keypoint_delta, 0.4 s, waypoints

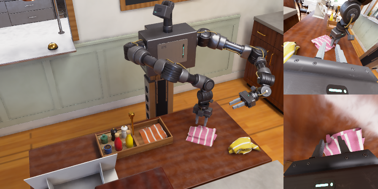R 324 1239 1430, -5 100 -7, 86 1 -51, 44. L 510 1107 1432, -93 26 -25, -26 0 97, 31. Base. Camera 1272, -3 57 82, 100 4 0

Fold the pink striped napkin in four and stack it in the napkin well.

R500505496504502500514501521 L500500500 B500500500
